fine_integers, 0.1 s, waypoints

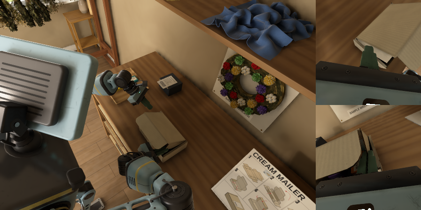R 524 -109 101, 95 -6 -32, -10 -99 -12, 2. L 588 121 146, 37 -57 -73, -86 -51 -4, 0. Base. Camera 251 -404 946, 37 50 -78, 82 -57 3
52436,-10941,10067,-25106,2374,-18133,203,58817,12137,14565,22901,-13328,9317,0,0,0,0

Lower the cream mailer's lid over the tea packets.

52472,-10969,10065,-25123,2470,-18079,0,62919,9046,12727,22143,-16200,7776,165,18,-14,-3
